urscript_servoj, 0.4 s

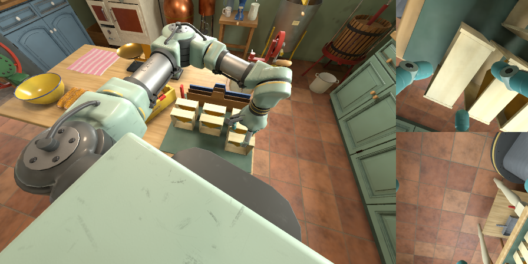R joints 130 88 -96 119 -145 164 52, 290 -460 1137, 0 0 -100, 0 100 0, 142, tips 0 -82 147, 71 41 147, -71 41 147. L joints 89 18 -94 113 -125 104 141, 403 21 942, 0 0 -100, 21 98 0, 73, tips 0 45 146, 38 -22 147, -39 -22 147. Torso joints 383. Base. Head 32 59. Camera 82 34 1402, 43 28 -86, 53 -85 0
servoj([2.2704, 1.5274, -1.6737, 2.0840, -2.5235, 2.8659, 0.9142]) # right
rq_move(0) # right
set_thumb([0.000, -0.082, 0.147]) # right
set_index([0.071, 0.041, 0.147]) # right
set_middle([-0.071, 0.041, 0.147]) # right
servoj([1.5562, 0.3176, -1.6467, 1.9797, -2.1837, 1.8141, 2.4586]) # left
rq_move(124) # left
set_thumb([0.000, 0.045, 0.146]) # left
set_index([0.038, -0.022, 0.147]) # left
set_middle([-0.039, -0.022, 0.147]) # left
set_torso([0.383])
set_base([0.000, 0.000, 0.0000])
set_head([0.5636, 1.0328])

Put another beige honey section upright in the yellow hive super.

servoj([1.5171, 0.3133, -1.6735, 1.9691, -2.2200, 1.7866, 2.4614]) # left
set_index([0.039, -0.023, 0.147]) # left
set_middle([-0.038, -0.022, 0.147]) # left
set_base([0.000, 0.000, -0.0003])
set_head([0.5623, 1.0327])
